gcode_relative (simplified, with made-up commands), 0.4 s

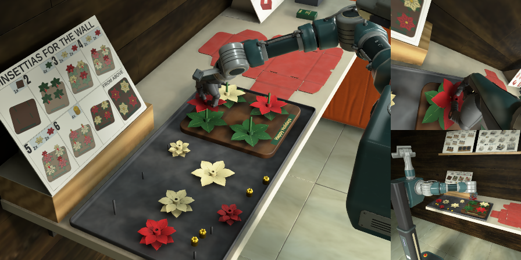R 618 -357 87, 0 -1 -100, 87 -50 0, 6, tips 18 32 107, 18 60 108, 7 45 63, -10 42 56, -22 42 51. Base. Camera 32 806 955, 38 -71 -60, -88 -47 -1

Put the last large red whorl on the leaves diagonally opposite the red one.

G91 G1 X-0.2 Y-0.5 Z-3.3 A0.0 B0.0 C0.0 S0.0
